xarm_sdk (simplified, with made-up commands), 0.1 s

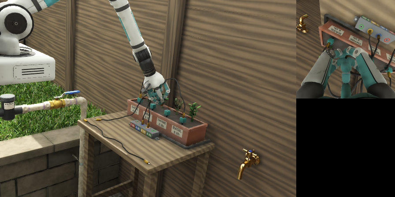R 711 -98 996, 47 -16 -87, 50 86 11, 12, tips 0 -13 144, 12 -14 147, 6 5 134, 13 -17 93, -5 -4 134. Camera -270 -1042 1432, 65 69 -31, 75 -66 10
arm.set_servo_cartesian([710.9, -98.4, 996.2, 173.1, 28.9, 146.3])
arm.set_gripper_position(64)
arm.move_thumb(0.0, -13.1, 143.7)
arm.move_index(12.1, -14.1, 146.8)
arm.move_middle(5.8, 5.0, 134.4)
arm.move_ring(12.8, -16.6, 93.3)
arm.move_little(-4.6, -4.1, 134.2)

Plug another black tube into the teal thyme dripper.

arm.set_servo_cartesian([693.3, -106.8, 994.2, 181.7, 28.3, 155.9])
arm.set_gripper_position(49)
arm.move_thumb(0.0, -8.7, 142.8)
arm.move_index(11.2, -7.4, 146.3)
arm.move_middle(-5.2, -7.2, 121.4)
arm.move_ring(12.6, -17.1, 94.0)
arm.move_little(10.3, 3.3, 120.0)
